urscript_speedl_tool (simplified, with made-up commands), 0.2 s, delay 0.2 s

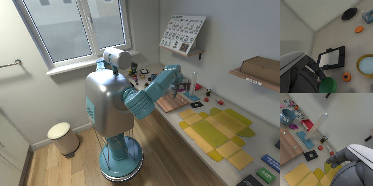R 217 499 692, 0 100 0, 80 0 60, 96, tips 15 -12 123, 21 106 124, 4 106 125. L -126 682 1507, 0 100 0, -62 0 -79, 18, tips 17 -24 107, 17 -69 108, 7 -44 63. Base. Camera 1541, -5 57 82, 100 9 0

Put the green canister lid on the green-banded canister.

right: speedl(in_tool([0.000, 0.000, 0.000, 0.00, 0.00, 0.00]), a=5)
right: rq_move(0)
right: set_thumb([0.000, 0.000, 0.000])
right: set_index([0.000, 0.000, 0.000])
right: set_middle([0.000, 0.000, 0.000])
left: speedl(in_tool([-0.073, 0.009, 0.031, -0.01, 0.02, -0.03]), a=5)
left: rq_move(249)
left: set_thumb([0.000, 0.000, 0.000])
left: set_index([0.000, 0.000, 0.000])
left: set_middle([0.000, 0.000, 0.000])
set_base([0.000, 0.000, 0.00])
